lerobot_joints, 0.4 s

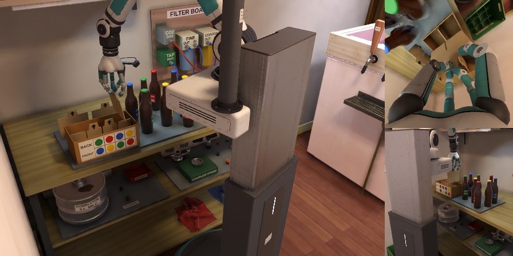R joints -17 30 111 4 37 -61, 534 156 267, 0 4 -100, 26 96 4, 2, tips 0 -1 143, 41 -13 147, 6 12 146, -6 12 146, -41 -13 147. Torso joints 862. Base. Camera -579 899 888, 57 -63 -52, -73 -68 1
{"j1.pos": -16.8, "j2.pos": 30.5, "j3.pos": 111.4, "j4.pos": 4.1, "j5.pos": 37.1, "j6.pos": -61.2, "grip.pos": 1, "thumb_x.pos": 0.0, "thumb_y.pos": -1.2, "thumb_z.pos": 142.9, "index_x.pos": 41.1, "index_y.pos": -13.0, "index_z.pos": 146.9, "middle_x.pos": 5.8, "middle_y.pos": 11.8, "middle_z.pos": 145.9, "ring_x.pos": -5.9, "ring_y.pos": 11.7, "ring_z.pos": 146.0, "little_x.pos": -41.1, "little_y.pos": -13.0, "little_z.pos": 146.9, "t1.pos": 861.9, "forward.pos": 0.0, "left.pos": 0.0, "turn_left.pos": 0.0}

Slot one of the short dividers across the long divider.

{"j1.pos": -12.2, "j2.pos": 29.8, "j3.pos": 115.0, "j4.pos": 20.9, "j5.pos": 32.4, "j6.pos": -80.4, "grip.pos": 0, "thumb_x.pos": 0.0, "thumb_y.pos": 15.2, "thumb_z.pos": 130.3, "index_x.pos": 41.4, "index_y.pos": -13.4, "index_z.pos": 147.1, "middle_x.pos": -2.6, "middle_y.pos": -2.1, "middle_z.pos": 136.1, "ring_x.pos": 1.7, "ring_y.pos": -1.5, "ring_z.pos": 137.1, "little_x.pos": -41.4, "little_y.pos": -13.4, "little_z.pos": 147.1, "t1.pos": 861.8, "forward.pos": -0.2, "left.pos": 0.0, "turn_left.pos": 0.0}
